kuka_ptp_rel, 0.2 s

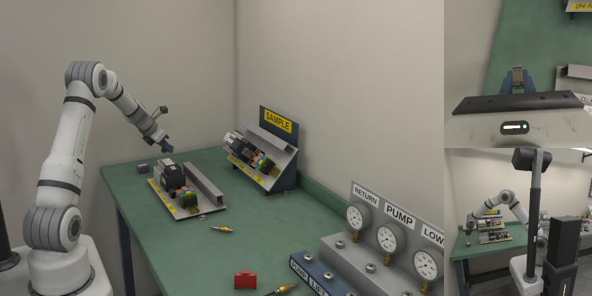R joints -53 35 92 -47 28 79, 536 510 963, 58 21 -79, 22 -97 -9, 20. Torso joints 452. Base. Camera 24 -1026 1595, 41 84 -37, 90 -44 -1

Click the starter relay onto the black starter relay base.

PTP_REL {A1 2.82, A2 -2.96, A3 -0.89, A4 19.77, A5 2.63, A6 -19.08}
GRIP(9.2)
